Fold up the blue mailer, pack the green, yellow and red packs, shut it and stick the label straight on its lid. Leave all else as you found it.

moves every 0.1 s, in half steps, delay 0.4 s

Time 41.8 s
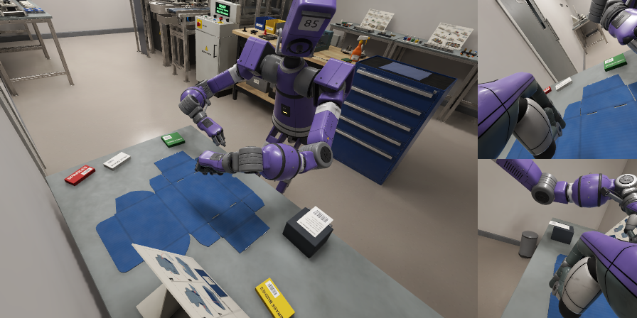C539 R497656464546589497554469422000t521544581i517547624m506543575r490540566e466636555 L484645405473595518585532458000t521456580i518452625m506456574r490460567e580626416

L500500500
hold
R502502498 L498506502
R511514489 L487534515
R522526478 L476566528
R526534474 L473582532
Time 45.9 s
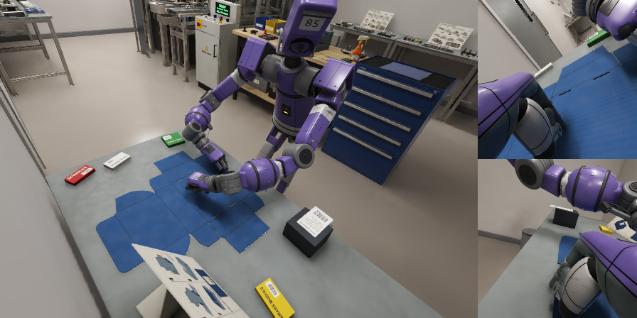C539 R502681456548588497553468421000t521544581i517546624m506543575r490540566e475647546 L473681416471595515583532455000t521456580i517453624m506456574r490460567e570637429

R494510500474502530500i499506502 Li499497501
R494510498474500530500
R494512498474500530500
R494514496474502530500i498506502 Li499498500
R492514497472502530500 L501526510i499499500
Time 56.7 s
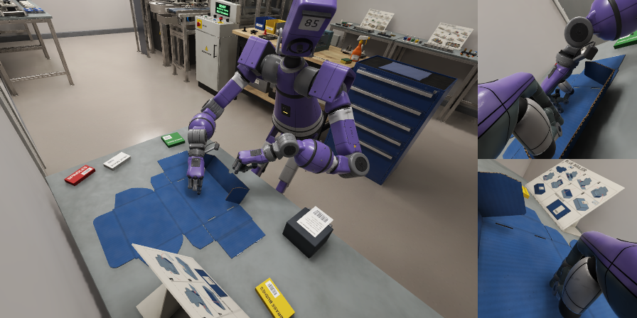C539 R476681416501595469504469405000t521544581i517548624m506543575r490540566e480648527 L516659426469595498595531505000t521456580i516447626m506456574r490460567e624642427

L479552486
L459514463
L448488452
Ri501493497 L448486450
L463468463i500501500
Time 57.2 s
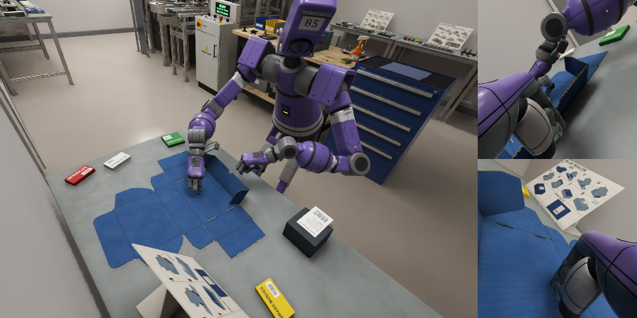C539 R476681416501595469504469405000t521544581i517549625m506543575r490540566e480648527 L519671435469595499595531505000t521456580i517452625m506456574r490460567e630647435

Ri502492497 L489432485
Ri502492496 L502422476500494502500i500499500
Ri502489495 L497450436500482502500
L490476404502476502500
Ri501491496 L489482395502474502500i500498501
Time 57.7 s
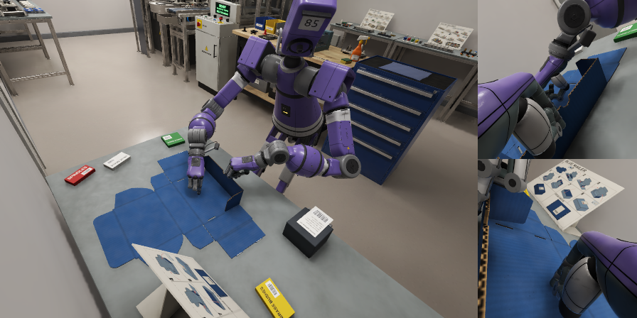C539 R476680416501595469504469405000t521544581i517549625m506543575r490540566e480648527 L509666425469595499595531505000t521456580i517453624m506456574r490460567e618646429

Ri502491496 L487486395502472502500i500498501
Ri502491497 L484494397502472502500
Ri502490496 L482508397502472502500
L478524401500472502500
Ri501489496 L474536404500472500500
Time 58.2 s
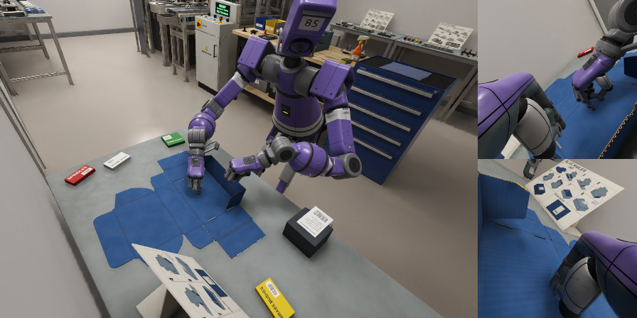C539 R476680416501595469504469405000t521544581i517549625m506543575r490540566e480648527 L508654404469595494592532522000t521456580i518454624m506456574r490460567e615641424

L472540406500472500500
Ri502487495 L475548410500472502500
Ri502489496 L477560416500472502500
Ri502490496 L485568439500480502500
L493572468498490500500
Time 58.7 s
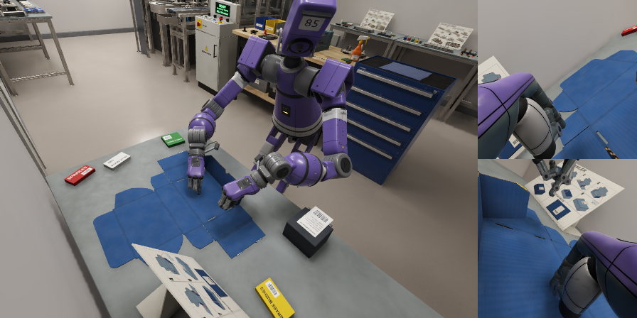C539 R476681416501595469504469405000t521544581i517549625m506543575r490540566e480648527 L502659377470595489583532546000t521456580i518452624m506456574r490460567e605640422

L501558488
Ri502490496 L502532498498498500500
L500508500
hold
Ri501491496
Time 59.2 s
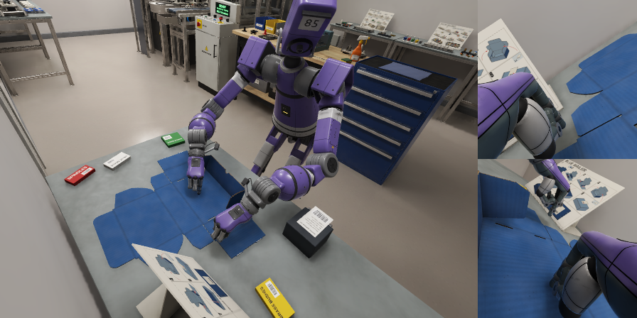C539 R476681416501595469504469405000t521544581i517548624m506543575r490540566e480648527 L499675361471595485574532559000t521456580i518452625m506456574r490460567e593641423

hold
L498502500
Ri501494497
Ri501494498 L498504498
Ri501493497
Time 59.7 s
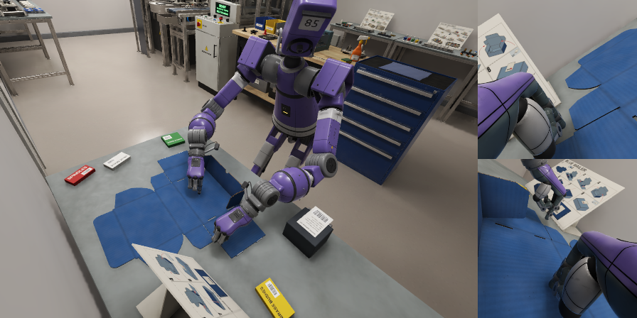C539 R477681416502595470504470405000t521544581i518545624m506543575r490540566e480648527 L499677361471594484573533560000t521456580i518452625m506456574r490460567e593642425

Ri501493497 L498502498
Ri501493497
Ri501494497 L494502498500502500500
L477512490500510500500
Ri501492497 L462524481500518500500
Ri501493497 L471526484
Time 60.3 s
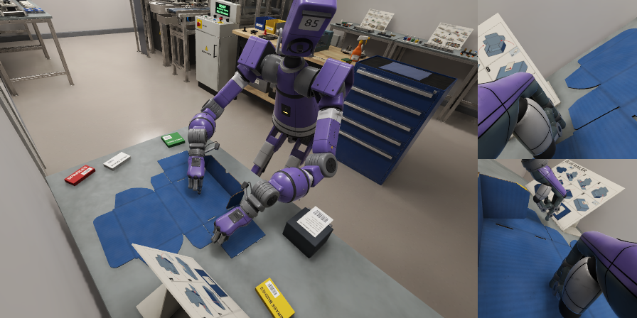C539 R477680416502595470505469405000t521544581i517547624m506543575r490540566e480648527 L499677361471594484573533560000t521456580i518452625m506456574r490460567e592642425

Ri501492497 L488520497502504502500
Ri501495498 L493512507513502509500
L491510511526500518500i499500500
Ri501495498 L491510511532500524500
Ri501495498 L493510507532500524500
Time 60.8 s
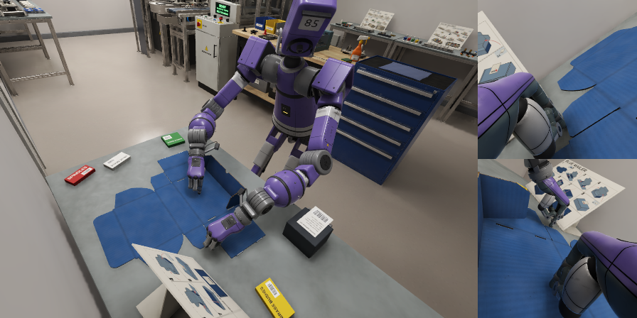C539 R477681416502595470505470405000t521544581i517546624m506543575r490540566e480648527 L493682359470594486578533553000t521456580i518452624m506456574r490460567e586638423

Rt500501500 L494510504532502524500
L496506504532502522500
Ri500498499 L493496507521502512500
Ri500499499 L489482511i500503499
Ri499500500 L483468517
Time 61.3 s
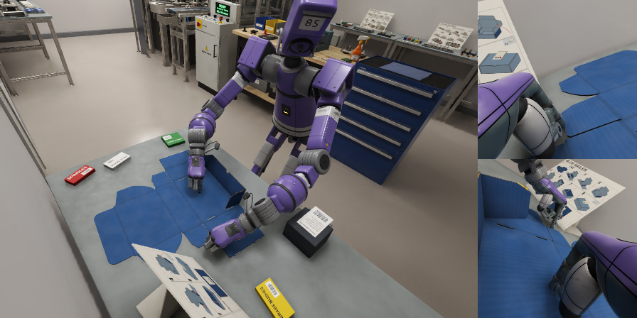C539 R477681416502595470505470405000t521543581i518543623m506543575r490540566e480648527 L493682360453588507572534561000t521456580i517451625m506456574r490460567e584637423

Ri500501500 L482464524500502500500i501504499
Ri499502501 L473460534492508497500
L466464545483514491500i501505498
Ri499503501 L466480545481516489500i501505498
Ri499504501 L469500541483516489500
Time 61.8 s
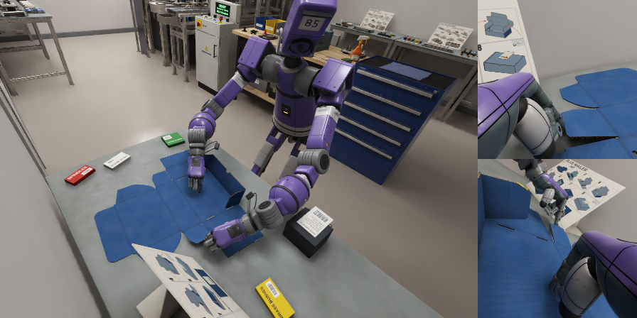C539 R477681416502595470505470405000t521543581i518542622m506543575r490540566e480648527 L491676361446582516569533564000t521456580i517450625m506456574r490460567e582636422

Ri499504501 L473510538485514487500i500502499
Ri499505502 L475516538485514485500
Ri498506502 L475524538485516485500i500502500
Ri498506502 L475530536487516485500e488498501
Ri498506502 L475536534487516483500
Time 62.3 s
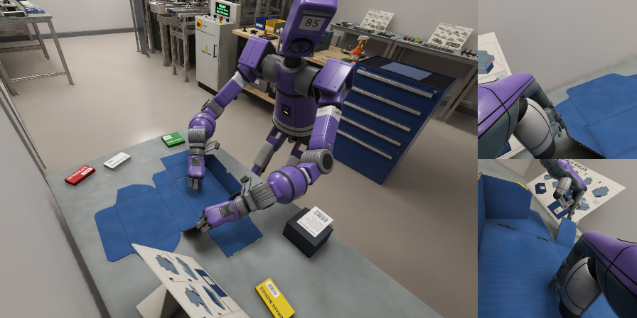C539 R477681417501596470505470405000t521543581i518542622m506543575r490540566e480648527 L485665368451587507577539551000t521456580i517453624m506456574r490460567e585636421

Ri498507502 L478542530486516481500i500503499
Ri498508502 L480548528489516483500i501504498
L482552526489516485500i501503499
Ri497512503 L486556521489516485500i500503499
Ri497512503 L487558515491518485500i500505498
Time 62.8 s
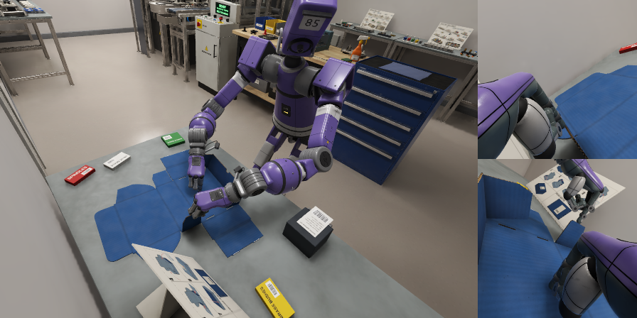C539 R477681417501595470505470405000t521543581i518544623m506543575r490540566e480648527 L479662375459591498585539535000t521456580i517452624m506456574r490460567e583634420

Ri497513503 L485568515495524486500i500504498
Ri497511503 L474554524500530496500i500501500
Ri497512503 L476550524500532498500
Ri497513503 L483544515498524498500i499498501
Ri497513503 L498492506500506500500i499498501
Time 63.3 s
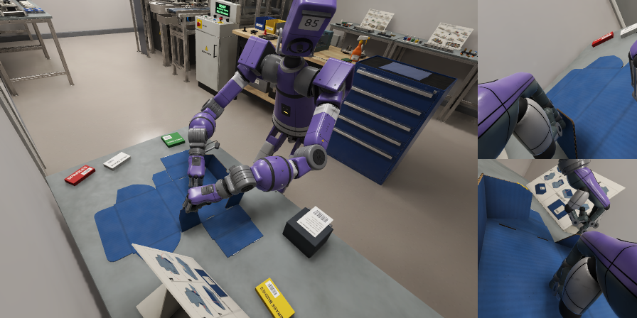C539 R477681417502595470505470405000t521543581i518544623m506543575r490540566e480649527 L475670382468595495593532517000t521456580i518456623m506456574r490460567e578633421

Ri497514503 L514430497502486502500
Ri496518504 L529404490502474502500i500499500
L543410484502466502500i500499500
Ri497516504 L564440469504464502500
Ri497515503 L583466455504462504500i500498501
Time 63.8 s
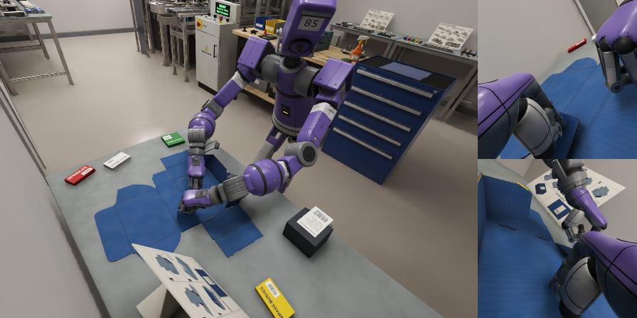C539 R477681417502595470505470405000t521543581i518544623m506543575r490540566e480649527 L472674387469595500595531501000t521456580i517454624m506456574r490460567e570632424

L592486448504462504500
L592498448504464502500
L590512445504464502500e574508500
L588526441504462502500
L584534441504464502500
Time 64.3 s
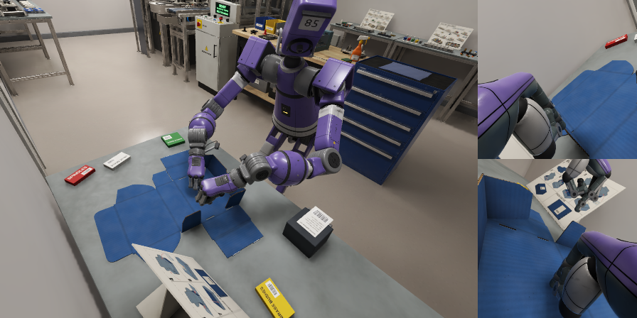C539 R477681417502595470505470405000t521544580i517548624m506543575r490540566e480649527 L488656380467594491589534532000t521456580i518454624m506456574r490460567e591633418

L582542441504464502500
L578552442504464502500
L568562448502466502500
L543568464500480500500
L518572480
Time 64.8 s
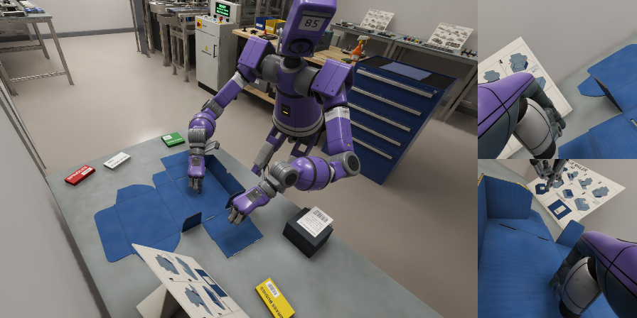C539 R477681417502595470505470405000t521544580i517548625m506543575r490540566e480649527 L513660366470594483572534561000t521456580i518453624m506456574r490460567e610637419

L503546492
L500520496500500500500
hold
hold
hold
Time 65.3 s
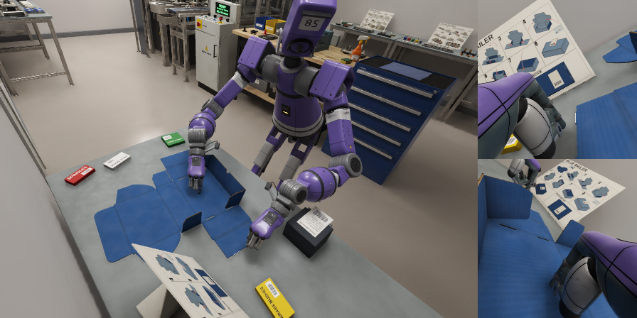C539 R477681417502595470505470405000t521544580i517548625m506543575r490540566e480649527 L526676357472594479558534574000t521456580i518453624m506456574r490460567e616642425

hold
hold
L496504496
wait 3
L494510495504508500500
L487518491506518502500
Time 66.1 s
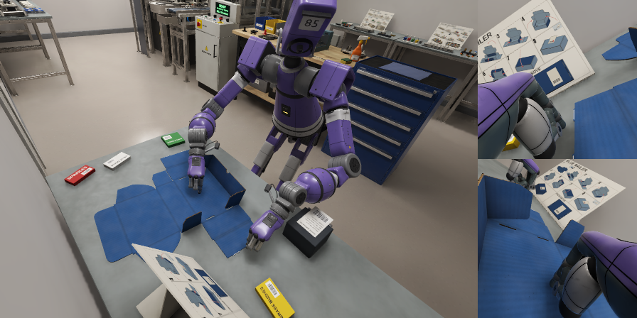C539 R477681417502595470505470405000t521544580i517548625m506543575r490540566e480649527 L526677356472594479558534574000t521456580i518453624m506456574r490460567e616643425

L485520489504520502500
L487520489504518502500
L492518495504512502500
L494516500504504504500
L493514507513500509500
L491510509525500516500i499499500
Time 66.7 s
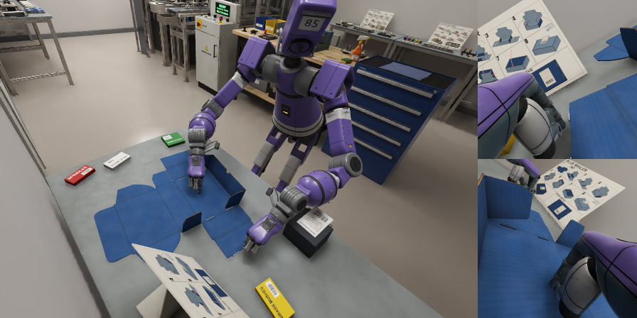C539 R477681417502595470505470405000t521544580i517549625m506543575r490540566e480649527 L523680356469594484565533568000t521456580i518453624m506456574r490460567e615640422

L493512507534500521500
L492512505536502523500
L492510505534502521500i500499500
L491506507532502520500i500501500
L489496509521502512500
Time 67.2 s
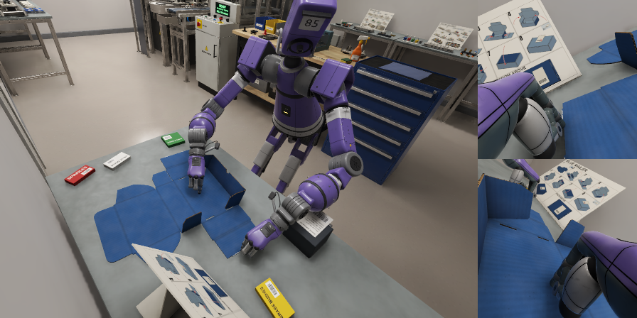C539 R477681417502595470505470405000t521544580i517549625m506543575r490540566e480649527 L522682356462592495566531568000t521456580i517452625m506456574r490460567e614638421

L485482513
Ri497513502 L481466518
L478460524
Ri498511502 L474462528i501504499
L473468532
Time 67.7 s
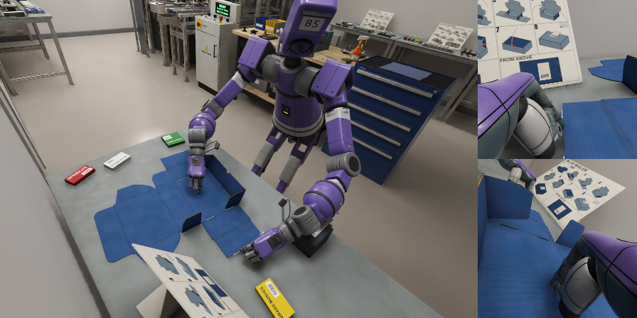C539 R477681417502595470505470405000t521544580i517551625m506543575r490540566e480649527 L522681356446582518561524576000t521456580i517450625m506456574r490460567e611638420

L471476536i501504498
L473486536i501504498e506494498
Ri498510502 L484502519i501504498e502496498
Ri498509501 L500520496i501505499
L518540472i501505499
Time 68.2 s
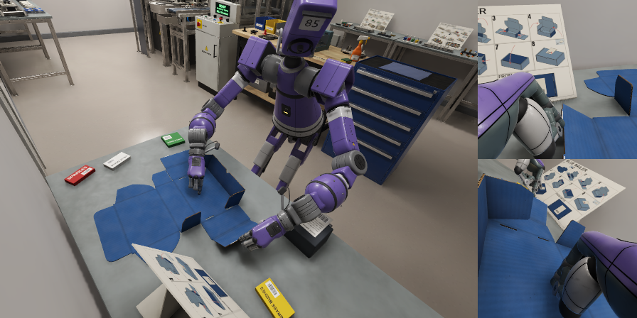C539 R477681417502595470505470405000t521544580i517552626m506543575r490540566e480649527 L519669360445582517560525576000t521456580i517450625m506456574r490460567e615635419

Ri498508501 L525554460i501505498
L521564466
Ri499506501 L512560479i500501500
L503548492
L492530505
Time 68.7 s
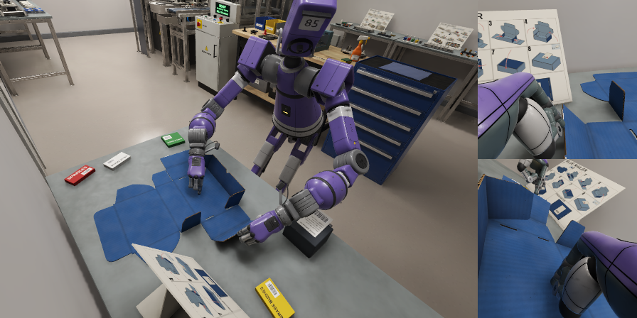C539 R477681417502595470505470405000t521544580i516552626m506543575r490540566e480649527 L519669360445581518561524576000t521456580i517451625m506456574r490460567e616634418

L484502519i499499500
Ri499506501 L478476530i499498501
L476458532
L475446532
L473436534492508497500
